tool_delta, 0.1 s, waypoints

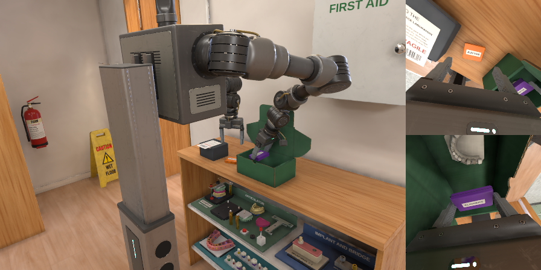R 231 484 1173, -29 90 32, -74 0 -67, 84. L 117 466 1313, 0 100 0, 88 0 -47, 94. Base. Camera 582, -2 31 95, 100 7 0

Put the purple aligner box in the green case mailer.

R524500548501500501497 L500499500500500500500 B500500500
